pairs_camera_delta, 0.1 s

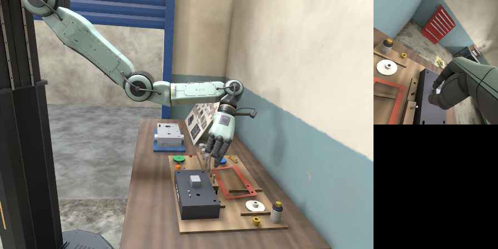R 106 125 885, -25 92 29, -21 24 -95, 7, tips 19 37 149, 21 75 150, 8 52 89, -13 48 80. Base. Camera 1343, 7 -94 -32

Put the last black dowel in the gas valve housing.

position x=-2 y=+14 z=-8 rotation rx=-0.5 ry=+1.7 rz=+0.3 grip=+1 thumb thumb_x=+0 thumb_y=+1 thumb_z=+0 index index_x=+0 index_y=+0 index_z=+0 middle middle_x=+0 middle_y=+0 middle_z=+0 ring ring_x=+0 ring_y=+0 ring_z=+0 | base forward=+0 left=+0 turn_left=+0.0
